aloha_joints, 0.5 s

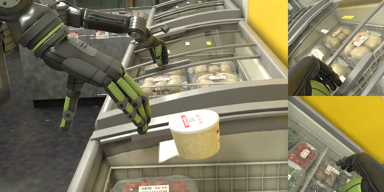R joints 96 74 -61 99 -98 90 -157, 470 -413 512, 0 0 -100, 100 0 0, 96, tips 15 -12 123, 21 106 124, 4 106 125, -13 107 122, -28 104 102. L joints 103 72 -118 73 53 -59 91, 523 647 299, 20 6 -98, -32 -94 -12, 19, tips 14 -26 125, 21 -61 126, 4 -60 125, -13 -61 122, -28 -63 110. Torso joints 351. Camera 587 -985 758, -9 94 -34, 100 7 -7
[1.801, 1.260, -2.063, 1.270, 0.933, -1.022, 1.584, 0.20, 0.014, -0.026, 0.125, 0.021, -0.061, 0.126, 0.004, -0.060, 0.125, -0.013, -0.061, 0.122, -0.028, -0.063, 0.110, 1.669, 1.300, -1.069, 1.729, -1.715, 1.564, -2.748, 1.00, 0.015, -0.012, 0.123, 0.021, 0.106, 0.124, 0.004, 0.106, 0.125, -0.013, 0.107, 0.122, -0.028, 0.104, 0.102, 0.351]

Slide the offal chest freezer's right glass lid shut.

[1.797, 1.258, -2.066, 1.269, 0.926, -1.021, 1.590, 0.00, 0.019, -0.065, 0.107, 0.020, -0.047, 0.117, 0.004, -0.056, 0.121, -0.013, -0.062, 0.122, -0.028, -0.064, 0.109, 1.670, 1.298, -1.069, 1.728, -1.716, 1.565, -2.747, 1.00, 0.015, -0.012, 0.123, 0.021, 0.106, 0.124, 0.004, 0.106, 0.125, -0.013, 0.107, 0.122, -0.028, 0.104, 0.102, 0.351]
